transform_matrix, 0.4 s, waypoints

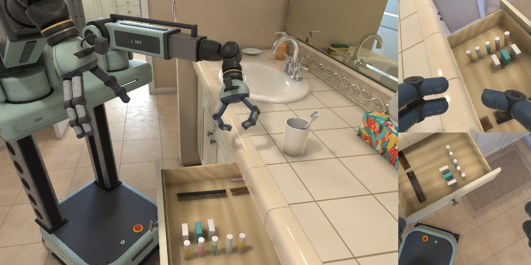R 528 -223 422, 38 12 -92, 32 -95 1, 126, tips 0 -75 146, 12 74 147, -12 74 147. L 667 99 270, 47 -57 -67, -88 -36 -32, 31, tips 0 25 130, 12 -23 130, -12 -24 130. Camera 974 -524 690, -49 69 -53, 81 58 1
right matrix: 0.867 0.325 0.378 0.528 0.301 -0.946 0.123 -0.223 0.397 0.007 -0.918 0.422; gripper: 0.126; thumb: 0.000 -0.075 0.146; index: 0.012 0.074 0.147; middle: -0.012 0.074 0.147
left matrix: 0.058 -0.879 0.474 0.667 -0.741 -0.356 -0.569 0.099 0.669 -0.318 -0.672 0.270; gripper: 0.031; thumb: 0.000 0.025 0.130; index: 0.012 -0.023 0.130; middle: -0.012 -0.024 0.130

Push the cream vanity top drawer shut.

right matrix: 0.867 0.325 0.378 0.528 0.301 -0.946 0.123 -0.224 0.397 0.007 -0.918 0.422
left matrix: -0.193 -0.925 0.327 0.586 -0.946 0.087 -0.311 -0.022 0.259 -0.369 -0.892 0.193; gripper: 0.032
